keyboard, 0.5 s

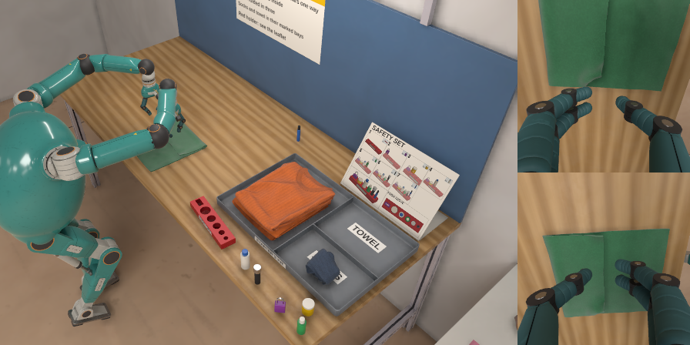R -393 1351 1746, -2 100 1, -81 -1 -59, 29, tips 0 -24 146, 12 23 147, -12 23 147. L -507 1348 1903, 0 100 1, -80 0 -60, 30, tips 0 24 146, 12 -23 146, -12 -23 147. Base. Camera 1488, -1 68 74, 100 1 0

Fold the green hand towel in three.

L> x1 B 116 2 -0.3
